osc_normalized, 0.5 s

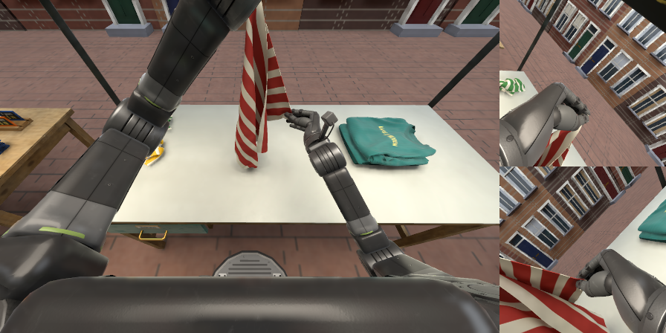R 541 -134 1091, 70 69 -17, 70 -71 0, 0, tips 15 41 125, 20 51 126, 2 48 125, -13 47 122, -28 49 109. L 564 -3 1400, 81 -56 -17, -57 -83 0, 0, tips 12 -40 125, 21 -49 125, 5 -51 127, -13 -48 122, -27 -49 110. Base. Head 0 54. Camera 67 -1 1446, 58 0 -81, 0 -100 0

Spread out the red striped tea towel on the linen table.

[0.000, 0.000, 0.000, 0.000, 0.000, 0.000, 1.00, 0.000, 0.000, 0.000, 0.000, 0.000, 0.000, 0.000, 0.000, 0.000, 0.000, 0.000, 0.000, 0.000, 0.000, 0.000, 0.000, 0.000, 0.000, 0.000, 0.000, 0.000, 1.00, 0.000, 0.000, 0.000, 0.000, 0.000, 0.000, 0.000, 0.000, 0.000, 0.000, 0.000, 0.000, 0.000, 0.000, 0.000, 0.000, 0.000, 0.000, 0.000, 0.000]
